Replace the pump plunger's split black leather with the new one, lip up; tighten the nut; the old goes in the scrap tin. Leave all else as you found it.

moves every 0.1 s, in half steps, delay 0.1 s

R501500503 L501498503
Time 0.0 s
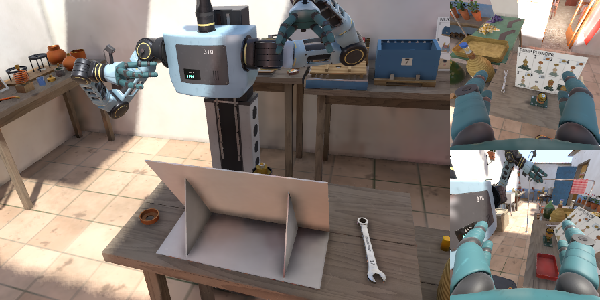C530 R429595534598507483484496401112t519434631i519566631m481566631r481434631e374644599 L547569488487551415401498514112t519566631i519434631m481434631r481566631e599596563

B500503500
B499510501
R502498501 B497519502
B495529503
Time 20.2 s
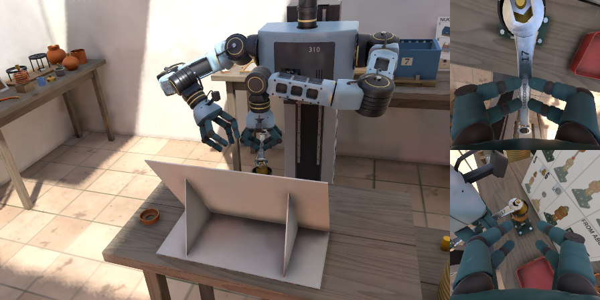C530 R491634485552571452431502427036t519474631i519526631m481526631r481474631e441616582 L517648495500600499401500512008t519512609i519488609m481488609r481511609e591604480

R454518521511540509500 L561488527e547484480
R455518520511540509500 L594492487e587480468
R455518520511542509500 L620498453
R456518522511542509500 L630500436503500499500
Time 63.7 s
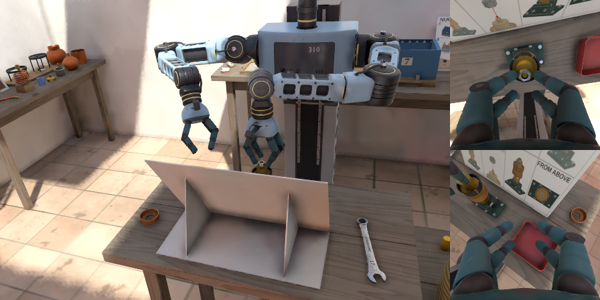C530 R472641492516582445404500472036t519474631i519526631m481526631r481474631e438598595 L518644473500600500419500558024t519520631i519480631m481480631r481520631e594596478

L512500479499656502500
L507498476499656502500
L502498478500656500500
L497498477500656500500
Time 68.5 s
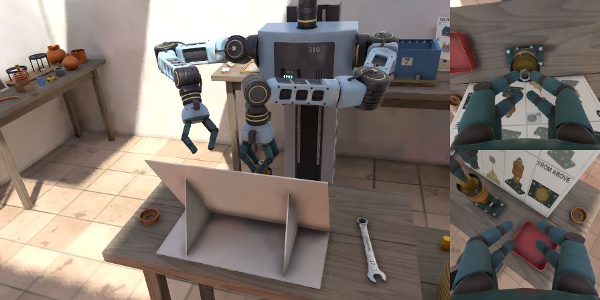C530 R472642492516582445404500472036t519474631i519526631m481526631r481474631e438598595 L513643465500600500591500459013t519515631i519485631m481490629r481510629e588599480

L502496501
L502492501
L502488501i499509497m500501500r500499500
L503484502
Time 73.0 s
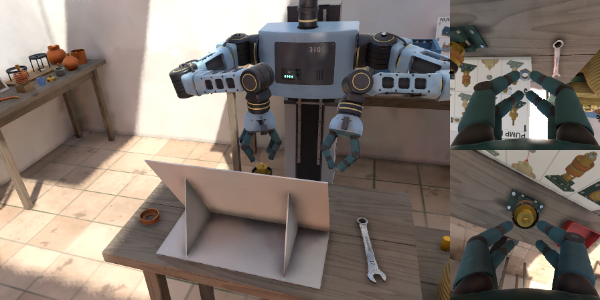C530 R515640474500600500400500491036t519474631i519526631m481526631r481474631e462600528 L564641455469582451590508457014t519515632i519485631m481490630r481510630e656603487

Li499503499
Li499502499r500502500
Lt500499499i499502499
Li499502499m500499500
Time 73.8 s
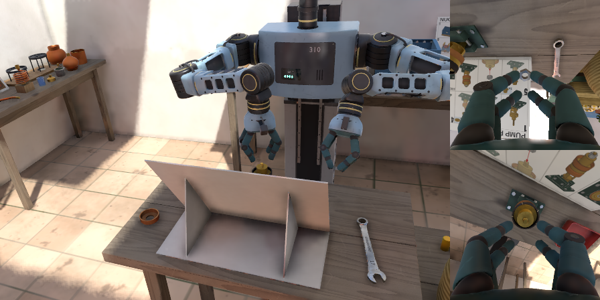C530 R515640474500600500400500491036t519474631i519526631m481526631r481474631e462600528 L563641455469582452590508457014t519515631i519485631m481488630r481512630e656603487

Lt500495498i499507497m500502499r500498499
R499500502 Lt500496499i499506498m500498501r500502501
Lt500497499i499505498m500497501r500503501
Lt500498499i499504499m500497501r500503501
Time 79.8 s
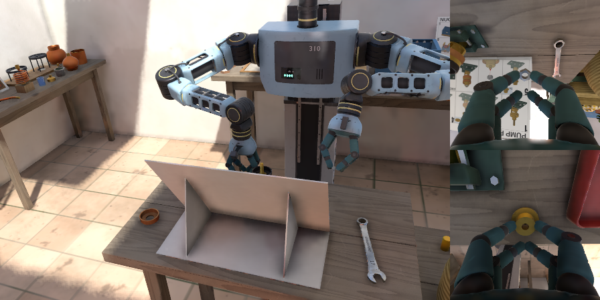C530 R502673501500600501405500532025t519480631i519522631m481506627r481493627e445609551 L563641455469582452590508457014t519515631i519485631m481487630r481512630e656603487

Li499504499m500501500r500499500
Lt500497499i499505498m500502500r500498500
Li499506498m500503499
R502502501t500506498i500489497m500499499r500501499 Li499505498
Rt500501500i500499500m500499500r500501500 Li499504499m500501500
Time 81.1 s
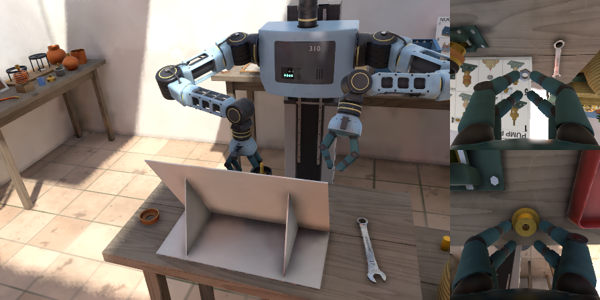C530 R502674501500600500405500532041t519472631i519529631m481524630r481476630e446609551 L563641455469582452590508457013t519515631i519485631m481489630r481511630e656603487

Rm500502500 Li499506498r500499500
Rr500499500
Lt500498499i499505498m500499500r500501500
Li499504499m500498501r500502501
Lt500498500i499503499m500497501
R499492502t500489500i500511500m500511500r500488500 Li499503499r500502501
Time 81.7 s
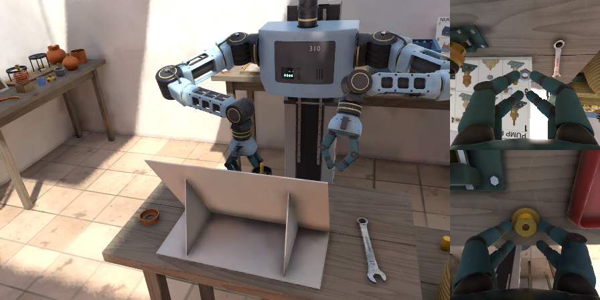C530 R502674501500600500405500532040t519472631i519528631m481527631r481473631e446609551 L563641455469582452590508457014t519515631i519485631m481490630r481510630e656603487

R499478502t500484500i500516500m500517500r500483500 Li499504499
R499456502 Li499503499
R501430498m500509500r500491500 Lt500498499i499503499r500501500
R500410496496500500500 Li499503499m500499500
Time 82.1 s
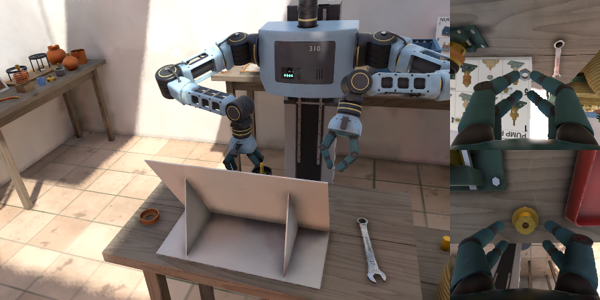C530 R502671501500600500405500532066t519458631i519540631m481540631r481460631e445608551 L563641455469582452590508457014t519515632i519485631m481488631r481511631e656603487

R503398488489496503500 Li499503499r500501500
R502398480481490505500 Li499503499
R504406474472484508500 Li499502499
R504414470464482509500
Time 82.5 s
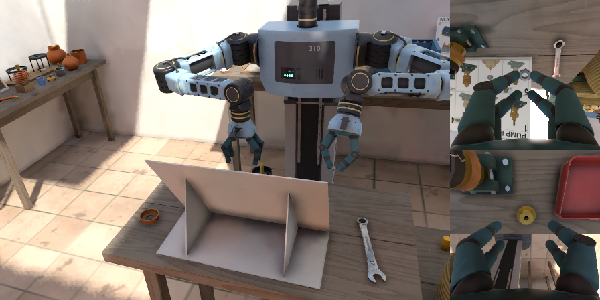C530 R502656499499600495405501531071t519456631i519544631m481544631r481456631e444602551 L563641455469582452590508457014t519515631i519485631m481487631r481512631e656603487

R505420465460480508500 Li499503499
R506426459457480509500 Li499504499m500501500r500499500
R512436453457480509500 Li499505499
R519448446457478509500 Li499505499
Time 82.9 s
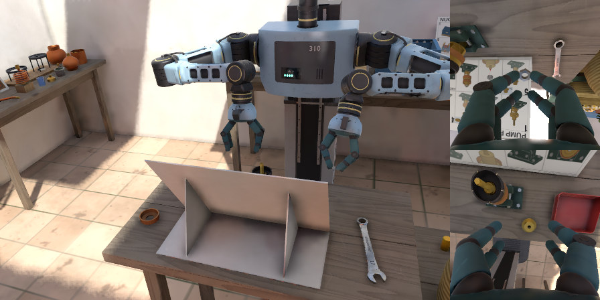C530 R503643493496597474402501520071t519456631i519544631m481544631r481456631e444598552 L563641455469582452590508457014t519515631i519484631m481487631r481512631e656603487

R529462433459474506500 Li499504499
R536476421460472504500 Li499503499
R545490415461472502500 Li499503499m500499500r500501500
R545500417465474500500 Li499503499
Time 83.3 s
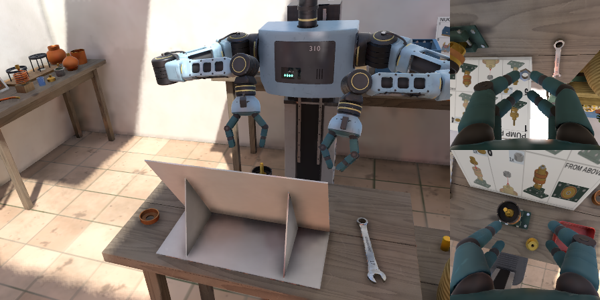C530 R507636482497588453400501507071t519456631i519544631m481544631r481456631e445597549 L563641455469582452590508457014t519515631i519485631m481488631r481512631e656603486

R540506430471478501500 Li499503499
R531508449478484501500 Li499503499
R523506465484488500500 Li499503499
R515504479489492498500 Li499503499
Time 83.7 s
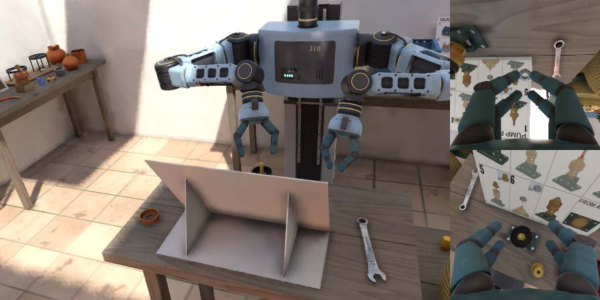C530 R513636470503580440400500495071t519456631i519544631m481544631r481456631e448599544 L563641455469582452590508457014t519515631i519485631m481487631r481512631e656603486

Li499503499
Li499503499
Li499503499r500499500
R502500501 Li499503499m500501500
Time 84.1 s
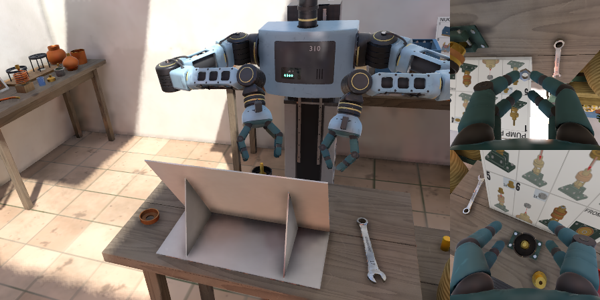C530 R515636467506577436400500491071t519456631i519544631m481544631r481456631e448600544 L563641455469582452590508457014t519515631i519485631m481487631r481512631e656603487

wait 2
Li499503499r500501500
Li499503499m500499500
Li499503499
Li499503499
R499512502 Li499503499
R499538502 Li499503499
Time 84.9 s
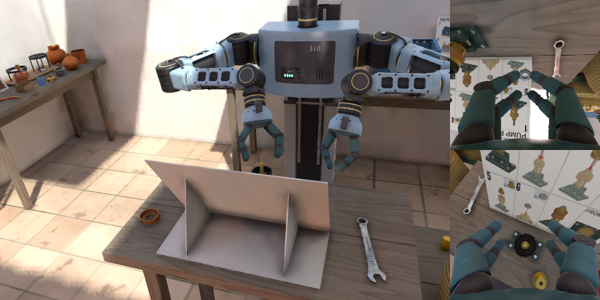C530 R515636467506577436400500491071t519456631i519544631m481544631r481456631e448600544 L563641455469582452590508457014t519515631i519485631m481487631r481513631e656603487

R499556502 Li499504499m500501500r500499500
R501558503 Li499504499
R501550503 Li499504499
R501536503497500501500 Li499504499
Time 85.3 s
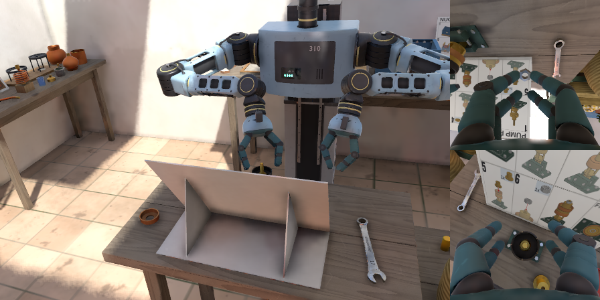C530 R515644467506577436400500491071t519456631i519544631m481544631r481456631e448604544 L563641455469582452590508457014t519515631i519485632m481488631r481512631e656603487

R501526503 Li499503499
Li499503499m500499500r500501500
R501506503500500500500 Li499503499
Li499503499
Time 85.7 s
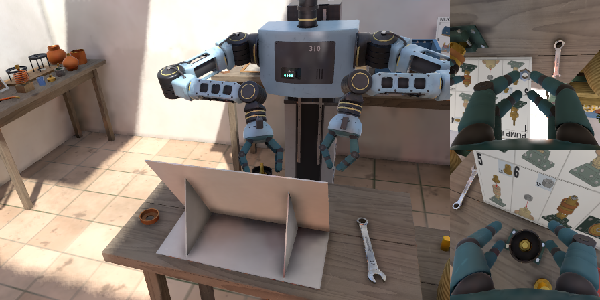C530 R515649467506576436400500491071t519456631i519544631m481544631r481456631e449606545 L563641455469582452590508457014t519515631i519485632m481488631r481512631e656603487

Li499503499
Li499503499
Li499503499
Rt500510500i500489500m500489500r500511500 Li499503499m500501500r500499500
Rt500512500i500488500m500488500r500512500 Li499504499
Rt500503500i500495500m500495500r500505500 Li499504499
Rt500513497i500479496m500478496r500521496 Li499503499
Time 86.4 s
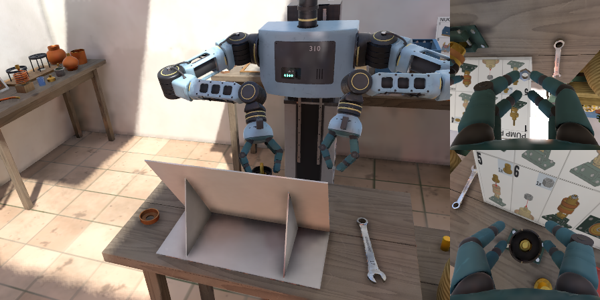C530 R515649467506577436400500491057t519464631i519537631m481537631r481463631e449606545 L563641455469582452590508457014t519515631i519485632m481488631r481512631e656603487

Rt500524493i500464488m500463488r500537488 Li499503499m500499500
Rt500527492i500461485m500458484r500542484 Li499503499r500501500
Rt500492502i500512503m500498500r500503500 Li499503499
Ri500526508m500498500 Li499503499
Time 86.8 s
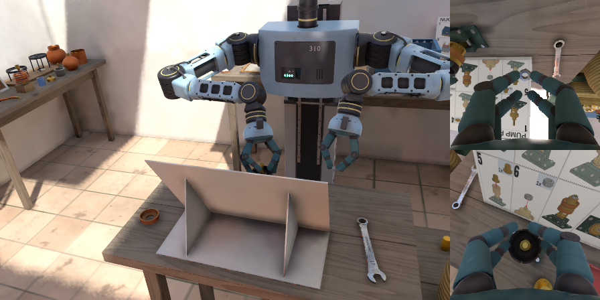C530 R515649467506577436400500491003t519486626i519506623m481533631r481466631e449606545 L563641455469582452590508457014t519515631i519485632m481487631r481512631e656603487

Rm500497500
Rm500495500r500505500 Li499503499
Li499503499m500501500
Rm500494500r500506500 Lr500499500
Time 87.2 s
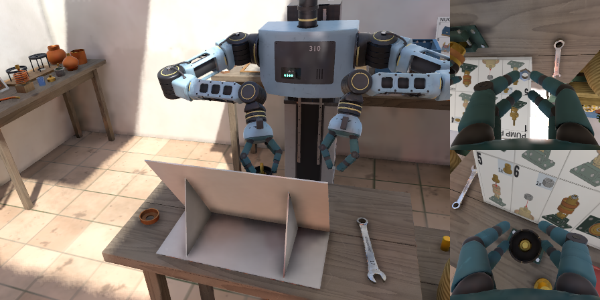C530 R515649467506577436400500491044t519469631i519530631m481535631r481465631e449606545 L563641455469582452590508457014t519515631i519485632m481487631r481513631e656603487

Rm500493500r500507500 Li499504499
R499498502m500492499 Li499503499
R499494502r500508499 Li499503499
R499488502m500491499 Li499503499m500499500r500501500
R501480503r500509499 Li499503499
R501470503m500491499r500510499
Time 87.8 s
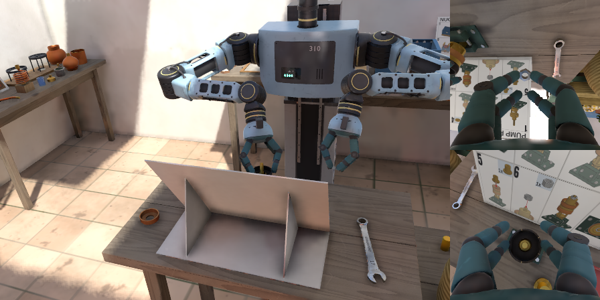C530 R515648467506577436400500491047t519469631i519531631m481535632r481465632e449606545 L563641455469582452590508457014t519515631i519485632m481488631r481512631e656603487

R501458503m500490498r500510498
R495444504r500511498e498470496
R485428510500504500500m500489498e490464505 Lm500501500r500499500
R464432520500510500500m500488498r500511498e483462520 Li499504499
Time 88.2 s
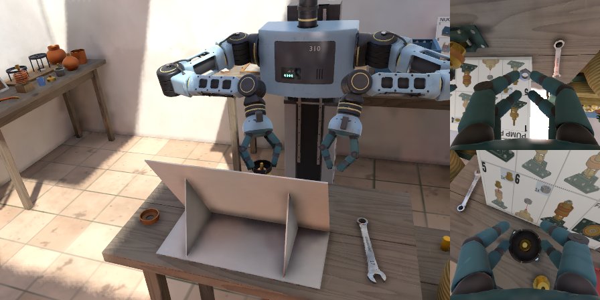C530 R515642467506577436400500491047t519469631i519531631m481534631r481466631e448603544 L563641455469582452590508457014t519515631i519485632m481487631r481513631e656603487

R432458539500522500500r500512498 Li499504499
R403488551500530500500m500487498
R387510560500536500500r500513498 Li499503499
R378524562500538500500m500486498 Li499503499m500499500r500501500
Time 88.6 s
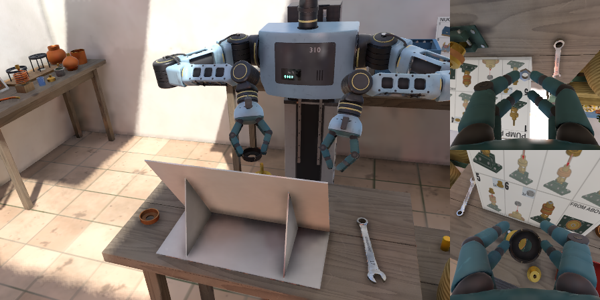C530 R507635471500576435400500500047t519469631i519531631m481534631r481466631e444599551 L563641455469582452590508457014t519515631i519485632m481488631r481512631e656603486

R379532565502538501500r500514497
R382542564502538501500m500485498
R387558563502534501500r500515497
R395568558502528501500m500484498
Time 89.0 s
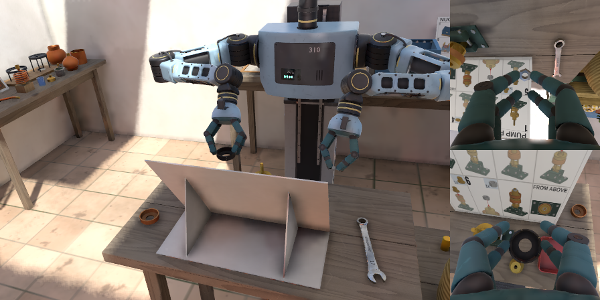C530 R487639481487576437402501520047t519469631i519531631m481534631r481466631e438599568 L563641455469582452590508457014t519515631i519485632m481487631r481513631e656603486

R404572554500524500500
R417566548500520500500m500483497r500516497 Lm500501500r500499500
R434554540500516500500
R452540529502512501500m500482497
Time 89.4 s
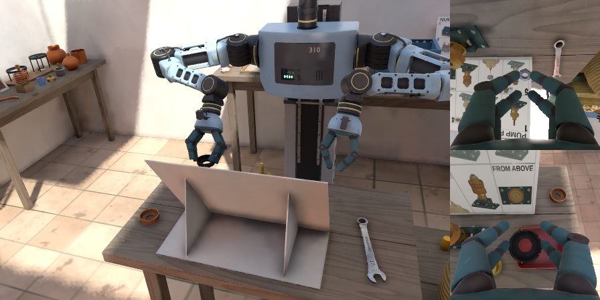C530 R471650489479576439406501534047t519469631i519531631m481534631r481466631e437600583 L563641455469582452590508457014t519515631i519485632m481487631r481513631e656603486

R468528523501508503500r500517497 Li499503499
R480518514501506503500m500481496
R490508508r500518497 Lm500499500r500501500
R497502505500502500500
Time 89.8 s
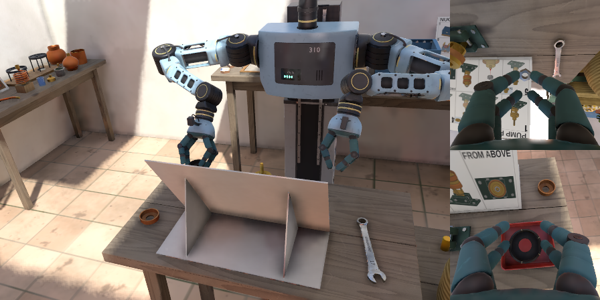C530 R464655493475576441408500539047t519469631i519531631m481534631r481466631e437599589 L563641455469582452590508457014t519515631i519485632m481488631r481512631e656603486

Rm500480496
R501500503r500519497 Lt500499500
hold
Rm500480495r500520496 Lt500498500
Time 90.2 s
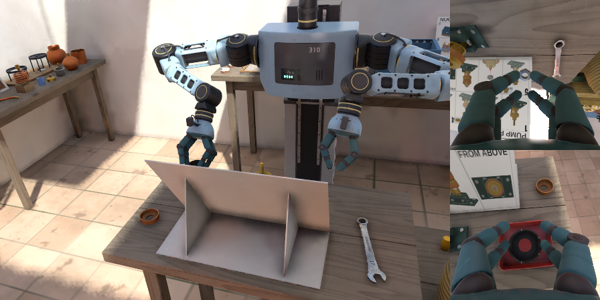C530 R464656494474576441408500540047t519469631i519531631m481534631r481466631e437599589 L563641455469582452590508457014t519515631i519485632m481487631r481513631e656603486

Rm500479495
Rr500521496 Lt500498499
Rm500479495
Rm500478495r500522495
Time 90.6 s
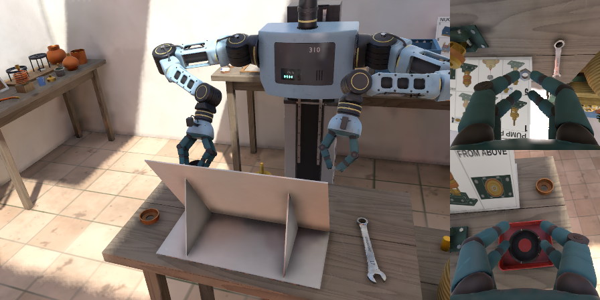C530 R464656494474576441408500540047t519469631i519531631m481533631r481466631e437599590 L563641455469582452590508457014t519515632i519485632m481487631r481513631e656603486

hold
Rr500523495 Lm500501500r500499500
R502498501 Lt500497499i499504498
R503498499m500477494 Lr500498499
Rr500524494 Li499504499
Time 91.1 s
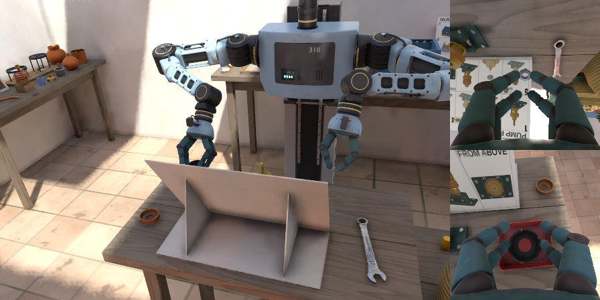C530 R464656494474576441408500540047t519469631i519531631m481533631r481466631e437599589 L563641455469582452590508457014t519515631i519485631m481487631r481512631e656603486

Li499504499r500499500
Rm500476494r500525494 Li499505499m500501499r500499500
Li499505498
Rr500526494
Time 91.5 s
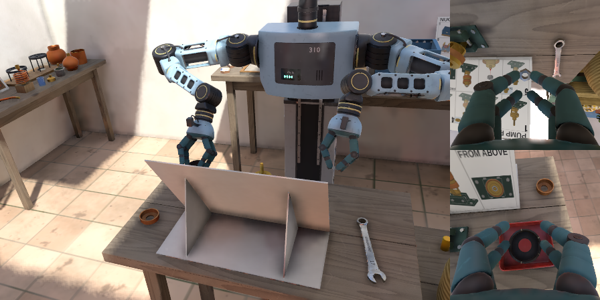C530 R464656493474576441408500540047t519469631i519531631m481533631r481466631e437599589 L563641455469582452590508457014t519515631i519485631m481488630r481511630e656603486

R501502503r500526493
R501534503m500475493 Li499504499
R498570503500502500500r500527493 Li499505499
R498584503 Lt500497499i499505499m500501500
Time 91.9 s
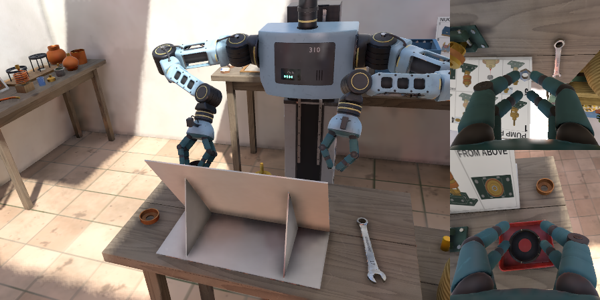C530 R464657493474576441408500540047t519469631i519531631m481533631r481466631e437599589 L563641455469582452590508457014t519515631i519485631m481489630r481511630e656603486

R499576502m500474493 Li499505498
R501556503r500528492 Li499505498
R502540504 Li499504498m500499500
Rr500529492 Li499504499r500501500
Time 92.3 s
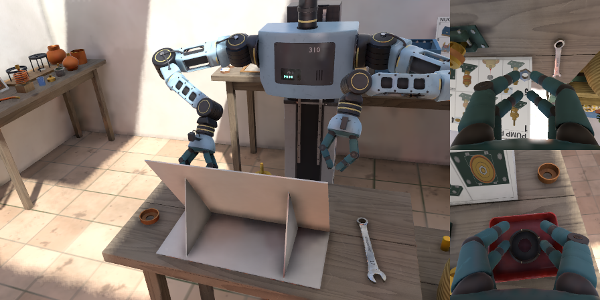C530 R463669493474577441409500541047t519469631i519531631m481533631r481466631e438603586 L563641455469582452590508457013t519515631i519485631m481490630r481511630e656603486

Rm500473492 Lt500498500i499504499
R502502501 Li499505499r500500499
Rm500472492 Lt500497499i499506498m500501500r500499500
Rr500530491 Li499504498
